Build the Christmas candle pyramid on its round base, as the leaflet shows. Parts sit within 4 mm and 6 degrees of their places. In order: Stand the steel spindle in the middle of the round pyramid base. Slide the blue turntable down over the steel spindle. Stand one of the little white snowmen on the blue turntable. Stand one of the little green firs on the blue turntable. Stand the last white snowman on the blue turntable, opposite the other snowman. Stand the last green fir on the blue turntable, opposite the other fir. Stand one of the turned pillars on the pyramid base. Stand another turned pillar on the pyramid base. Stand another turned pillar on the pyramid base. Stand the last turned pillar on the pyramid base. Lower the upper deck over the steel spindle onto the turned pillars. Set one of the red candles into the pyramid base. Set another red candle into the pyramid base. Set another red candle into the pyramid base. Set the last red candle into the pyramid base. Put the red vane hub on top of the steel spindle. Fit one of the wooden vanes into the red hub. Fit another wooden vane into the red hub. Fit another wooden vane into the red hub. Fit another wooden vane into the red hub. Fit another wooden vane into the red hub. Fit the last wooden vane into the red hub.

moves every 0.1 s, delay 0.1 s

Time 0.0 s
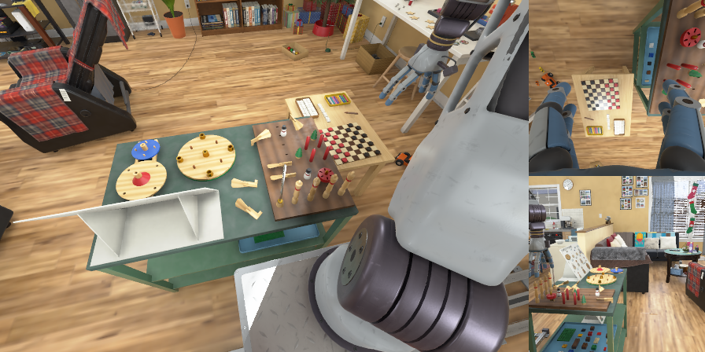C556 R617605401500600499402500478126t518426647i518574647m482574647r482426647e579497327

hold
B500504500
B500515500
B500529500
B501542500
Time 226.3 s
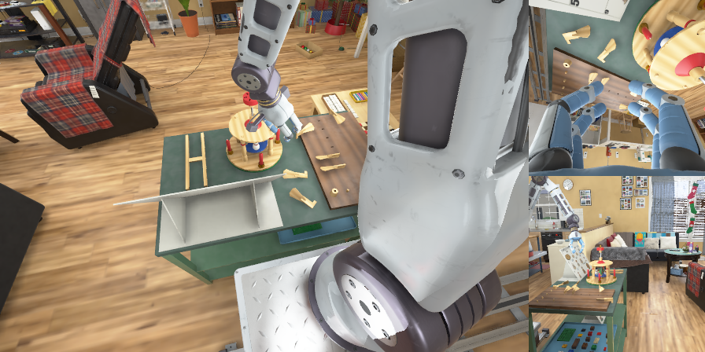C556 R517614369535590527436502577035t519474647i518525647m482525647r482475647e521477304

R516558503506527490500
R517558502505526490500
R516558502504526489500
R516555502504526489500
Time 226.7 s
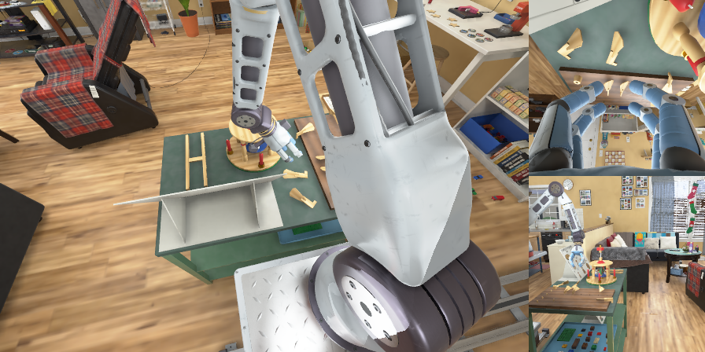C556 R525639369557581515471502596036t519474647i518526647m482525647r482475647e507497327

R514548502502522491500
R512538502501517493500
R507525501501511496500
R503513501501505498500
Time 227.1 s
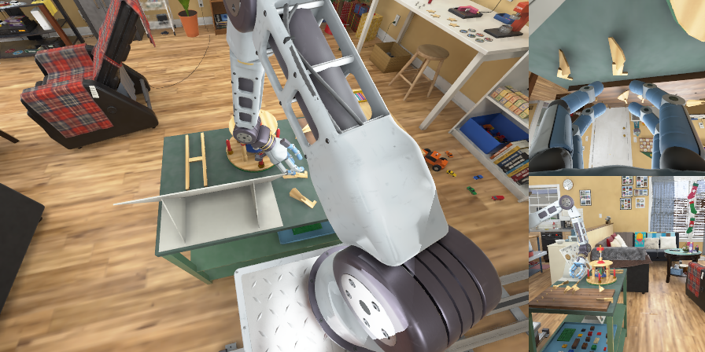C556 R531658370569572498502501600036t519474647i518526647m482525647r482475647e501521344

R501504500500502499500
hold
R500500500
hold
hold
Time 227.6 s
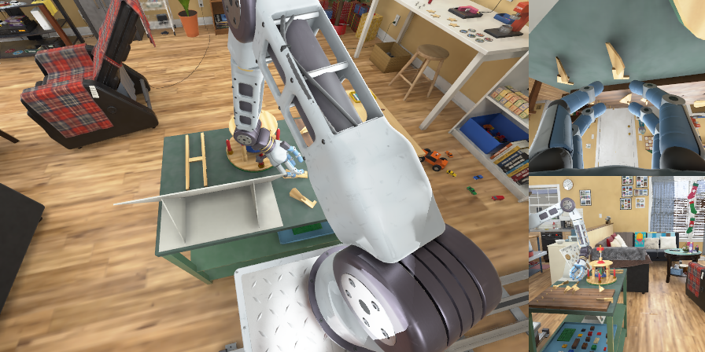C556 R531661370570571496505500600036t519474647i518526647m482525647r482475647e501526346

R503505501
R506511501
R509517501
R511520500500499500500t500502500i500498500m500498500r500502500
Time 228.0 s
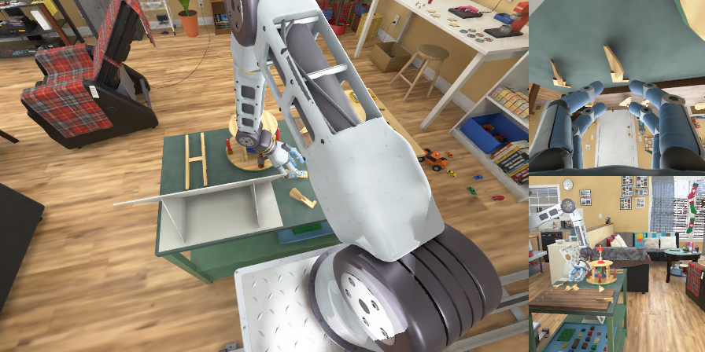C556 R533664370570571496505501600036t519474647i518526647m482525647r482475647e501527348

R510518501t500505500i500495500m500495500r500505500
R507513500t500505500
R504506500t500502499i500496499m500496499r500504499
Rt500506498i500491497m500491497r500509497
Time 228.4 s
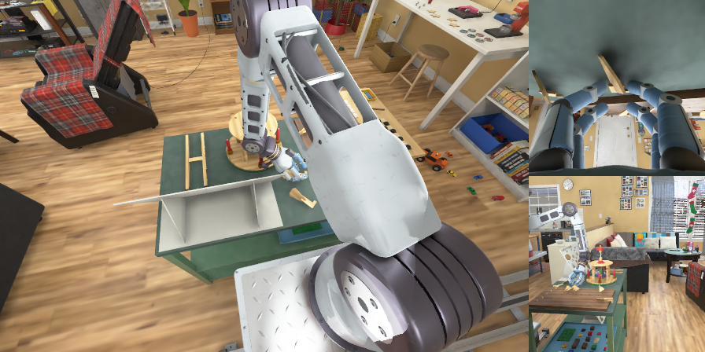C556 R537670370570571497504501600028t519478647i518522647m482522647r482478647e503534351

Rt500508497i500487496m500488496r500512496
Rt500507498i500489497
Rt500503500i500496500m500497500r500503500
Rt500501501i500500501m500504502r500496502
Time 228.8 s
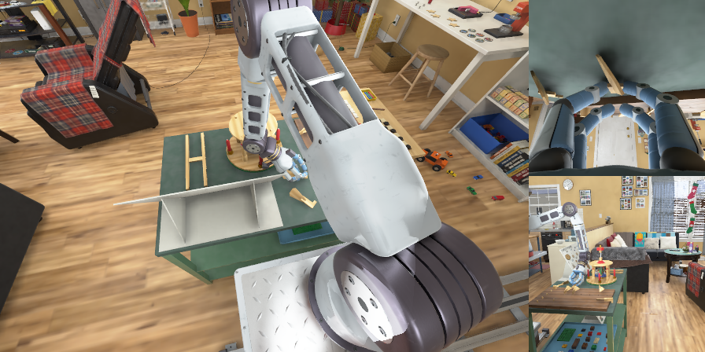C556 R537671370570572497504501600017t519482645i518515645m482511643r482489643e503534351

hold
Rt500503500i500497500m500501501r500499501
Ri500496499
Rt500504499i500494498m500497499r500503499
Rt500505498i500493498m500496499r500504499
R500500500i500494498m500497499r500503499
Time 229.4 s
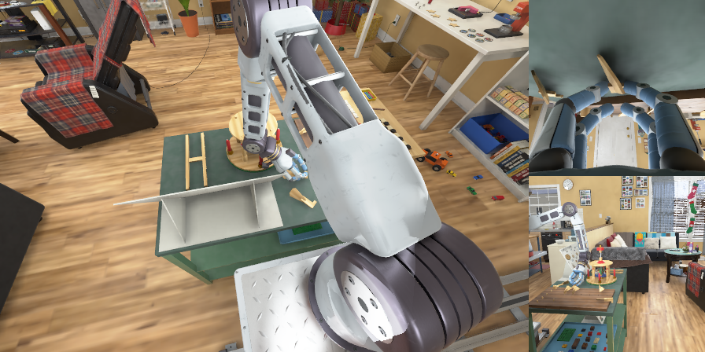C556 R537670370570572497504501600017t518483646i518516646m482512645r482488645e503534351

R500499500t500502499i500497499m500501500r500499500
R500495500m500502501r500498501
R500490500
R500484500t500504499i500496499
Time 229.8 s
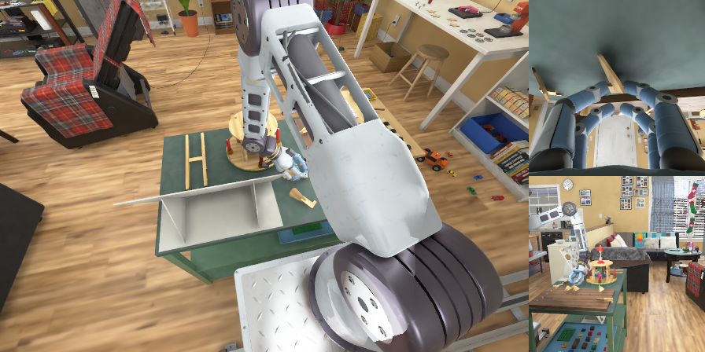C556 R537669370570572497504501600018t518482646i518516646m482512645r482488645e503533351

R499478500500499499500
R497470501497495498500
R494462502493488496500
R491454503489481492500
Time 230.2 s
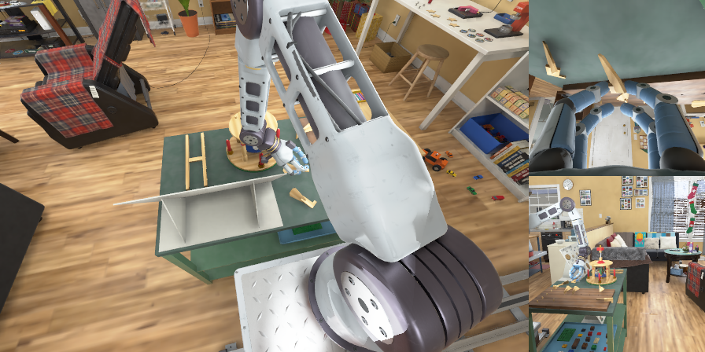C556 R536660370571571498501502600017t518483646i518516646m482512645r482488645e504525347

R486447504485474488500i500494498m500499499r500501499
R484442505481471485500t500504499i500493498m500497499r500503499
R484440505480470483500t500505499i500492498m500496499r500504499
R483441506480470482500t500506498i500491497m500496499r500504499
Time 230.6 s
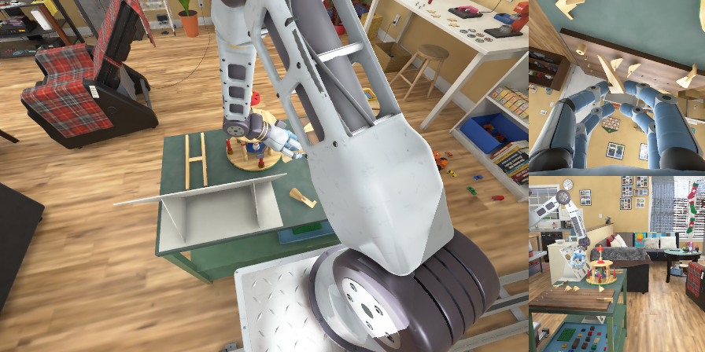C556 R531634373581558513464531588017t518483646i518516646m482511644r482489644e499511336

R481441506480471480500t500507498i500490497m500496499r500504499
R478445508480473478500t500508497i500489495m500496498r500504498
R474451510480474475500i500489496
R466461514481476474500t500507497m500498499r500502499
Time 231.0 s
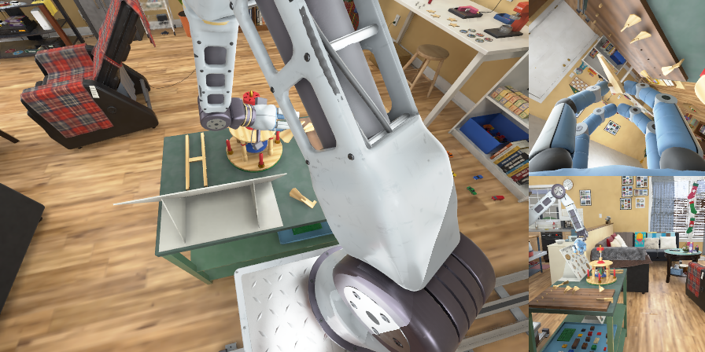C556 R522608377585540535447567553016t518483646i518515646m482507643r482493643e496500323

R457472517482478473500
R450483520484480472500
R446492522485482472500
R448499522487486474500
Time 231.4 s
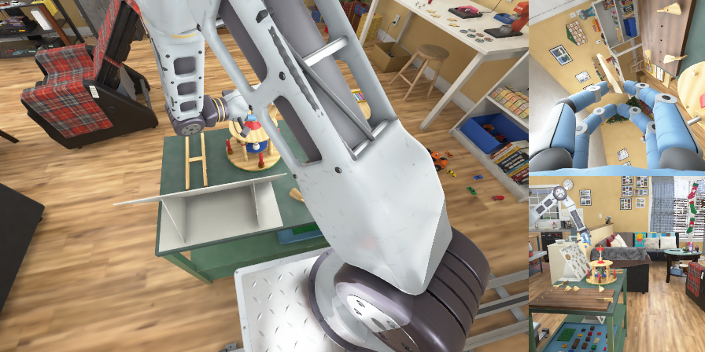C556 R502597385582517554469594517016t518483646i518515646m482507643r482493643e486502318

R455503519490489477500
R466507515493491483500
R479510509496494490500
R490510504498497495500t500506498i500491497m500501500r500499500
